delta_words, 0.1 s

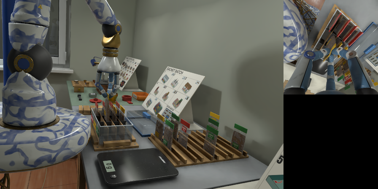R -116 193 826, 0 100 0, 91 0 43, 5, tips 0 -10 146, 9 5 145, -10 5 146. Base. Camera 367, 2 21 98, 100 -9 0

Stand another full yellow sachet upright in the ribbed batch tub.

R down 7 away 1 tipaway 0 close 3t500501500i500499500m502499499
